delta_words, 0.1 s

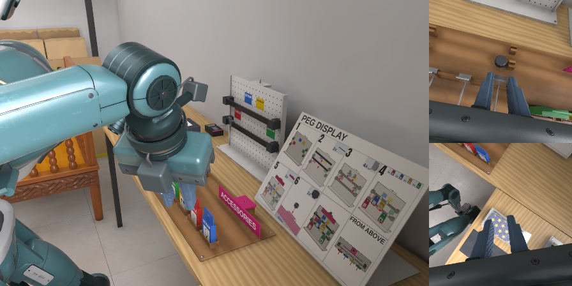R -50 266 423, 10 91 40, 96 1 -28, 22. L -146 488 1024, 64 70 31, 45 -1 -89, 21. Base. Camera 574, 0 39 92, 100 0 0

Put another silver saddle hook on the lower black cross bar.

R right 0 L right 27 up 32 away 1 tipaway 0 close 21 B500500500
